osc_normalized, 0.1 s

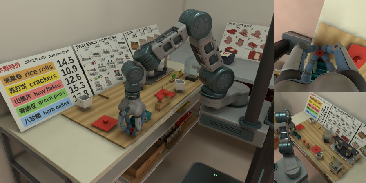R 332 466 32, -1 0 -100, 91 -43 0, 19, tips 0 -20 156, 18 0 157, 0 18 157, -21 0 157. Base. Camera -133 1082 607, 52 -72 -45, -81 -59 2

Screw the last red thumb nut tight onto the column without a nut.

[0.008, -0.023, 0.086, 0.000, 0.000, 0.000, 0.95, 0.000, 0.000, 0.000, 0.000, 0.000, 0.000, 0.000, 0.000, 0.000, 0.000, 0.000, 0.000, 0.000, 0.000, 0.000]
